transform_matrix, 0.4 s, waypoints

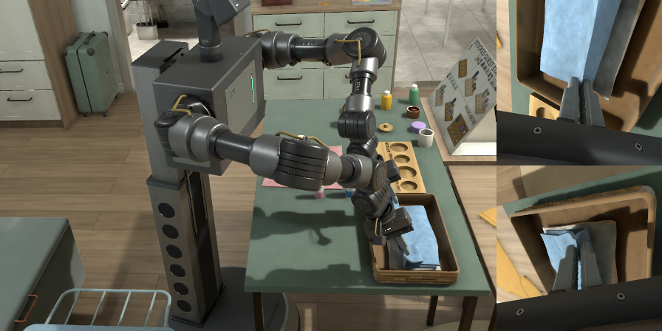R 633 -164 66, 44 13 -89, -85 -26 -46, 6. L 571 44 67, 45 13 -89, -85 -26 -47, 4. Base. Camera 704 -1278 1081, -34 76 -56, 93 37 -6
right matrix: 0.291 -0.848 0.442 0.633 -0.957 -0.259 0.133 -0.164 0.002 -0.462 -0.887 0.066; gripper: 0.006
left matrix: 0.290 -0.847 0.446 0.571 -0.957 -0.258 0.132 0.044 0.004 -0.465 -0.885 0.067; gripper: 0.004
base: 0.000 0.000 0.000

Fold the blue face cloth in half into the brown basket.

right matrix: 0.290 -0.833 0.472 0.615 -0.957 -0.254 0.140 -0.170 0.003 -0.492 -0.870 0.047; gripper: 0.007
left matrix: 0.290 -0.829 0.478 0.553 -0.957 -0.254 0.141 0.038 0.004 -0.498 -0.867 0.047; gripper: 0.002
base: 0.000 0.000 0.001
